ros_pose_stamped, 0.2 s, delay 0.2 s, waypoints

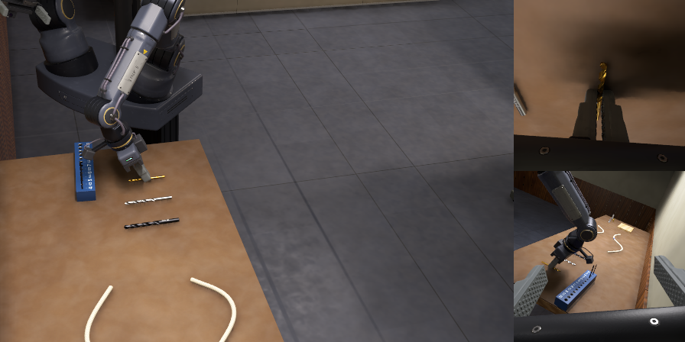R 319 -50 310, 44 89 -7, 83 -38 40, 110. L 408 384 16, -30 31 -90, -71 -71 0, 5. Camera 1645 1286 1158, -73 -34 -59, -47 88 7
right_pose: {position: {x: 0.3194, y: -0.0501, z: 0.3099}, orientation: {x: -0.530, y: -0.504, z: -0.640, w: 0.234}}
right_gripper: {position: 0.1100}
left_pose: {position: {x: 0.4080, y: 0.3840, z: 0.0155}, orientation: {x: -0.901, y: 0.372, z: 0.204, w: 0.087}}
left_gripper: {position: 0.0048}

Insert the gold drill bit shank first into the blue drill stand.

right_pose: {position: {x: 0.3193, y: -0.0498, z: 0.3100}, orientation: {x: -0.530, y: -0.504, z: -0.641, w: 0.233}}
left_pose: {position: {x: 0.4136, y: 0.3695, z: 0.0615}, orientation: {x: -0.924, y: 0.314, z: 0.086, w: 0.199}}
left_gripper: {position: 0.0000}
